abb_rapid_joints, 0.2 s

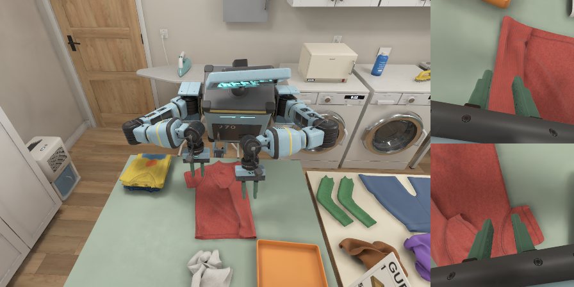R joints 119 43 -74 121 89 -100 73, 453 -168 100, 13 2 -99, 7 -100 -1, 29. L joints 133 20 -94 99 78 -86 84, 561 54 100, 38 4 -92, 8 -100 -1, 32. Torso joints 344. Base. Camera 1199 -29 869, -78 -6 -62, -7 100 -1
T_ROB_R: MoveAbsJ [119.0,43.3,-73.9,121.4,88.7,-100.4,73.0], vmax, fine, tool0;
T_ROB_R: g_MoveTo 28.7;
T_ROB_L: MoveAbsJ [132.6,20.4,-93.9,99.4,77.7,-86.4,83.9], vmax, fine, tool0;
T_ROB_L: g_MoveTo 32.3;
Set_torso [344.0];
Set_base [0.0,0.0,0.0];

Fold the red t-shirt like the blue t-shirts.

T_ROB_R: MoveAbsJ [118.2,43.8,-73.8,124.2,90.8,-100.8,75.5], vmax, fine, tool0;
T_ROB_L: MoveAbsJ [131.8,14.1,-94.9,90.8,76.2,-84.2,81.7], vmax, fine, tool0;
Set_base [0.0,-0.2,0.0];
